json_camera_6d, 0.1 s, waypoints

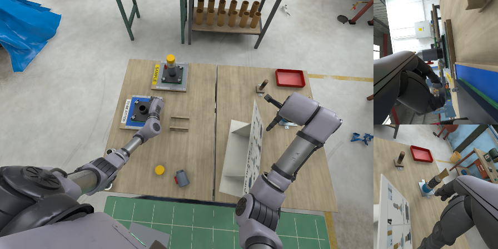R 367 -15 656, -4 48 88, 80 -51 32, 96, tips 15 -12 123, 26 105 124, 5 106 125, -16 106 122, -40 102 103. L -201 -135 965, -55 -47 68, -69 72 -6, 5, tips 15 -31 124, 22 -60 125, 5 -44 67, -12 -41 59, -28 -39 54. Base. Camera 924, 0 -36 -93
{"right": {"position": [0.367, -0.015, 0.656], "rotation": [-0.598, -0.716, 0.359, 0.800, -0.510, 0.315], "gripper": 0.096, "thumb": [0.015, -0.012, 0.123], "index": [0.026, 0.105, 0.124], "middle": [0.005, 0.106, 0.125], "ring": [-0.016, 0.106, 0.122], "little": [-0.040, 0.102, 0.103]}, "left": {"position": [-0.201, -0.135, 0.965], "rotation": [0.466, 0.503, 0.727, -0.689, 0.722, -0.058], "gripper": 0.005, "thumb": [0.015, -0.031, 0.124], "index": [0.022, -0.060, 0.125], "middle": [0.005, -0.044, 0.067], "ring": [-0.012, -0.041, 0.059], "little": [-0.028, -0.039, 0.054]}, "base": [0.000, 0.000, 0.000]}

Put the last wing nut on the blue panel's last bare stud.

{"right": {"position": [0.367, -0.015, 0.656], "rotation": [-0.598, -0.716, 0.359, 0.800, -0.510, 0.315], "gripper": 0.096, "thumb": [0.015, -0.012, 0.123], "index": [0.026, 0.105, 0.124], "middle": [0.005, 0.106, 0.125], "ring": [-0.016, 0.106, 0.122], "little": [-0.040, 0.102, 0.103]}, "left": {"position": [-0.201, -0.127, 0.985], "rotation": [0.469, 0.531, 0.706, -0.699, 0.711, -0.070], "gripper": 0.000, "thumb": [0.016, -0.036, 0.123], "index": [0.022, -0.056, 0.124], "middle": [0.005, -0.044, 0.067], "ring": [-0.012, -0.042, 0.059], "little": [-0.028, -0.039, 0.053]}, "base": [0.000, 0.000, 0.000]}
